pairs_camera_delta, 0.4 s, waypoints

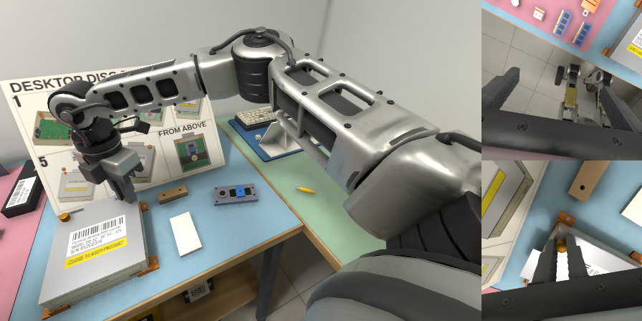R -251 76 450, 0 79 62, 93 23 -29, 14. L -407 105 89, 0 79 62, 77 -40 51, 110. Head -40 38. Camera 394, 0 -79 -62

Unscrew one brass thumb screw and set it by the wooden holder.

R: position x=+0 y=+1 z=+1 rotation rx=+0.0 ry=-44.7 rz=-34.9 grip=-6 | L: position x=+0 y=+0 z=+0 rotation rx=+0.0 ry=-0.7 rz=-0.5 | head pan=+0.1 tilt=+0.0
